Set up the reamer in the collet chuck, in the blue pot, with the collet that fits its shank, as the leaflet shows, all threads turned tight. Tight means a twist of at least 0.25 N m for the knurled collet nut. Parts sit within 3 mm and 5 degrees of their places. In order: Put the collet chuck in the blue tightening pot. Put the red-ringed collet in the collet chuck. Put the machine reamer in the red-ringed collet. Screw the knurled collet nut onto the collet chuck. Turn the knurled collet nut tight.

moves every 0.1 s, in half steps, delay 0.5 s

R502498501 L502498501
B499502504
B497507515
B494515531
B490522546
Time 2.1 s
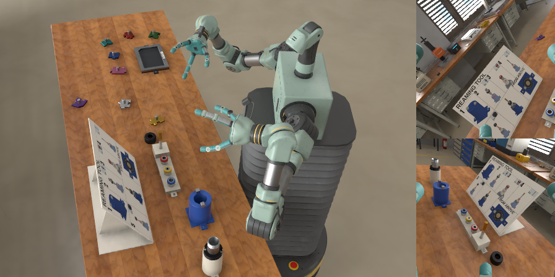C545 R491789643470517406410527534142t500418647i571541647m429541647e545837715 L509753520410516541542505591142t500582647i571459647m429459647e554806468

B487528557
B486532566
B484534572
B483535574
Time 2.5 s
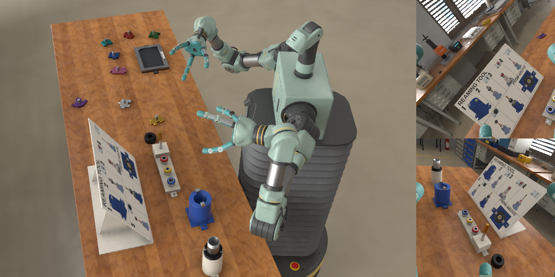C545 R490790640472517405409527531142t500418647i571541647m429541647e543837713 L512752517409516538539505592142t500582647i571459647m429459647e557806466

B484534571
B486531566
B487527557
B490522546
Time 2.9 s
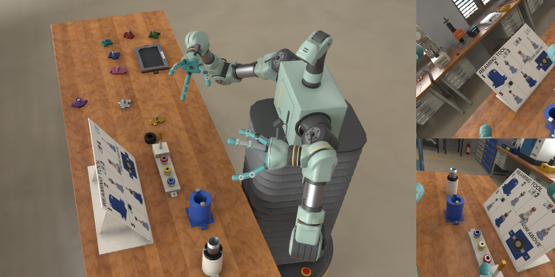C545 R492789606490517402405527515142t500418647i571541647m429541647e531837691 L534753488404516522523504597142t500582647i571459647m429459647e585806449

B494515531
B497507516
hold
hold
